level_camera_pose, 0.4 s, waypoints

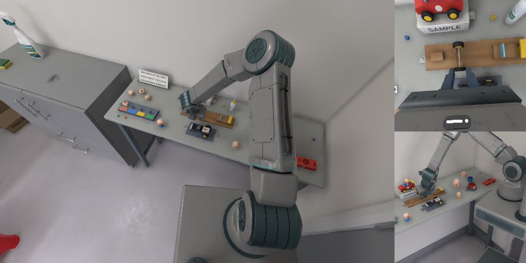R 0 737 579, 14 91 40, 94 0 -34, 27. Base. Camera 788, 0 84 54, 100 0 0
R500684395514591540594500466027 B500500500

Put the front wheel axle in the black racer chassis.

R495682375515591540594500466000
